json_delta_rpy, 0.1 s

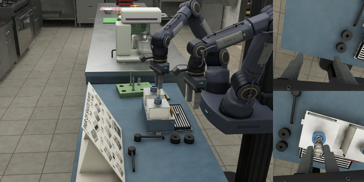R 439 82 234, 0 1 -100, 35 -94 -1, 19. L 341 353 270, 0 0 -100, 17 -98 0, 58. Base. Camera 668 1473 820, -8 -91 -40, -100 8 1

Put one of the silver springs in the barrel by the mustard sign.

{"right": {"position": {"x": 0.1, "y": 0.1, "z": -11.0}, "grip": 0.08}}
